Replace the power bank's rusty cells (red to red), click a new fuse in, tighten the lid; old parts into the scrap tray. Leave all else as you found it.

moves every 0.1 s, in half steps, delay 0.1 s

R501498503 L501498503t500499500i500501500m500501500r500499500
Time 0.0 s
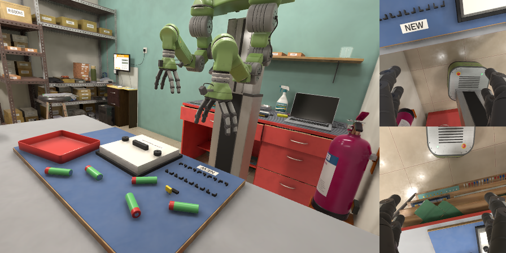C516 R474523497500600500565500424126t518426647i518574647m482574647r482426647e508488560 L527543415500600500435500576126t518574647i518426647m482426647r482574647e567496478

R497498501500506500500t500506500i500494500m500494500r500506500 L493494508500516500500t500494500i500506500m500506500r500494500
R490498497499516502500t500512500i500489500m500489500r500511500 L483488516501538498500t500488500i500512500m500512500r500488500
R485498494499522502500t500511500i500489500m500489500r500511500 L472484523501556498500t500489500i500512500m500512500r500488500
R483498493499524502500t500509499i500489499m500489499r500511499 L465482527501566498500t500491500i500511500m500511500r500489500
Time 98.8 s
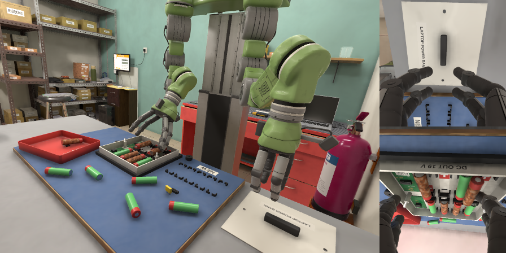C516 R470558407458580458579511440117t518426647i518560650m482574646r482426646e482524508 L549553341500600500439500421031t519524647i518476647m482476646r482524646e557512414

R500500500i500483503
R501496498i500488502
R504488497i500492502
R504474497i500497501
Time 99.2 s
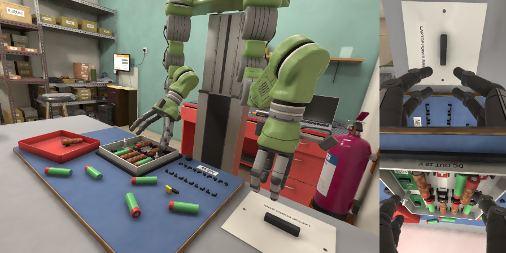C516 R471557407457580459579513440112t518426647i518555652m482574646r482426646e483523506 L548553341500600500439500421031t519524647i518476647m482476646r482524646e557512414

R504466497i500503500
R503476499i500515496
Ri500519495
R500498504i500517495
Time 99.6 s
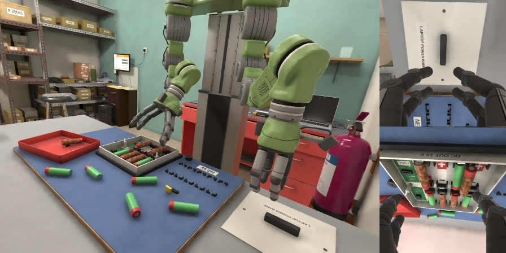C516 R472552406456580460579514440114t518426647i518556652m482574646r482426646e484522504 L548553341500600500439500421031t519524647i518476647m482476646r482524646e557512414

hold
R495498502t500504500i500502498m500497500r500504500
R469496490t500506500i500497499m500495500r500506500
R439496478m500495500
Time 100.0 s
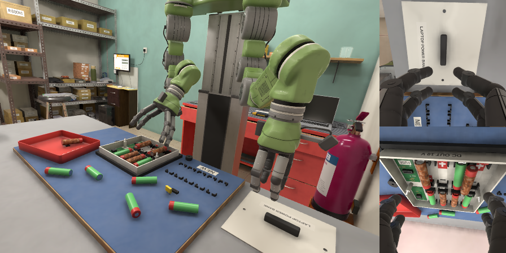C516 R471551406456580460579514440126t518429647i518571647m482572647r482428647e484522504 L548553341500600500439500421031t519524647i518476647m482476646r482524646e557512414

R416496471501500503500t500504500i500496500m500495500r500505500
R408496469t500503501i500494502m500493502r500507502
R419496472t500518504i500471504m500471504r500530504
R438496480t500501500i500499500m500499500r500500499
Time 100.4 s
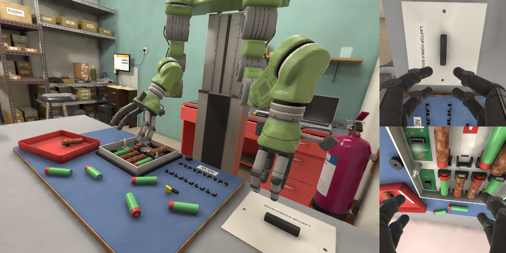C516 R453551399455580461579515440115t518434647i518565648m482565648r482436647e482522499 L548553340500600500439500421031t519524647i518476647m482476646r482524646e557512414

R466498491t500511501i500483501m500482501r500518501
R489498499t500491497i500514496m500514497r500485497e498488495
Ri500510497e499490497
hold
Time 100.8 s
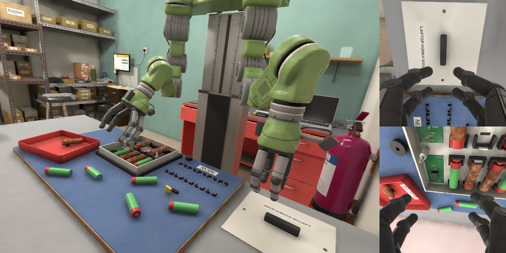C516 R447551396455580460579515441094t518443649i518553650m482552649r482449649e481521496 L548553341500600500439500421031t519524647i518476647m482476646r482524646e557512414

Rm500506498
hold
hold
R501514503
